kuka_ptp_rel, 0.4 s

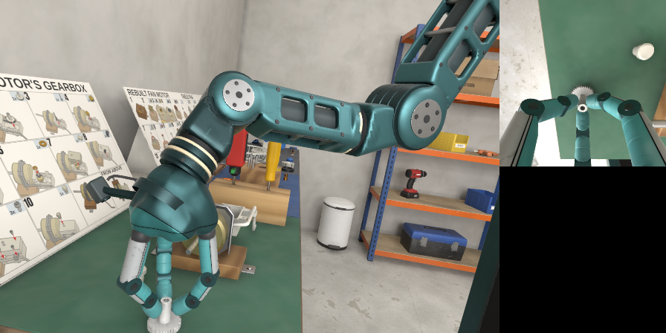R joints -23 21 74 23 -61 142, 502 224 836, 0 0 -100, -56 -83 0, 13, tips 0 -15 151, 12 7 151, -13 8 151. Torso joints 755. Camera 408 562 1077, 5 -98 -20, -99 -7 13

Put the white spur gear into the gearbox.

PTP_REL {A1 -0.01, A2 0.00, A3 0.14, A4 -0.04, A5 -0.12, A6 0.07}
GRIP(0.0)
SET_thumb({thumb_x 0.0, thumb_y 4.2, thumb_z -2.7})
SET_index({index_x -6.2, index_y -3.7, index_z -4.1})
SET_middle({middle_x 5.6, middle_y -3.1, middle_z -4.1})
